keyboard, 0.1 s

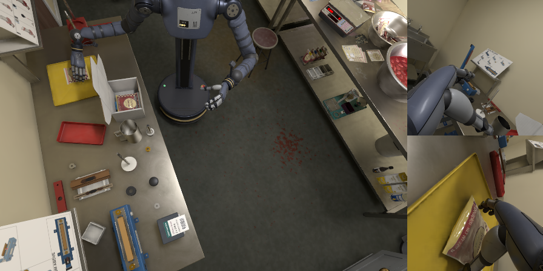R -669 1194 823, -45 86 -23, 40 -3 -92, 96, tips 15 -24 116, 21 118 116, 4 118 118, -13 119 114, -28 113 96. L 108 893 524, -96 17 -24, -18 29 94, 96, tips 15 12 123, 21 -106 124, 4 -106 125, -13 -107 122, -28 -104 102. Base. Camera 2062, 11 94 33, 99 -11 0

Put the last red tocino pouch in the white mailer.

R> i2 l3 thumb 0 4 2 index 0 -2 1 middle 0 -1 1 ring 0 -1 1 little 0 -2 1
